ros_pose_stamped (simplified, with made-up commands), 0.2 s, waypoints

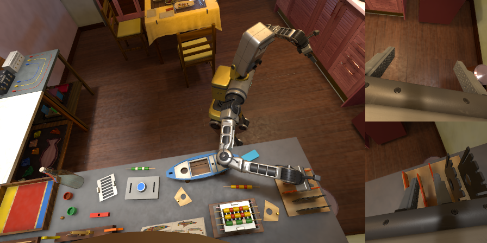R 525 -452 191, 65 29 -70, 41 -91 0, 27. L 425 379 285, 64 24 -73, 34 -94 0, 110. Base. Camera 159 -849 1226, -32 42 -85, 91 40 -15
right_pose: {position: {x: 0.5251, y: -0.4517, z: 0.1910}, orientation: {x: -0.901, y: -0.194, z: -0.380, w: 0.080}}
right_gripper: {position: 0.0275}
left_pose: {position: {x: 0.4247, y: 0.3790, z: 0.2854}, orientation: {x: -0.916, y: -0.162, z: -0.361, w: 0.064}}
left_gripper: {position: 0.1100}
base: {forward: 0.0000, left: 0.0000, turn_left: 0.000}

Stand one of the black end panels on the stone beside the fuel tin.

right_pose: {position: {x: 0.5457, y: -0.4936, z: 0.1900}, orientation: {x: -0.893, y: -0.226, z: -0.377, w: 0.093}}
left_pose: {position: {x: 0.4254, y: 0.3784, z: 0.2854}, orientation: {x: -0.916, y: -0.162, z: -0.361, w: 0.065}}
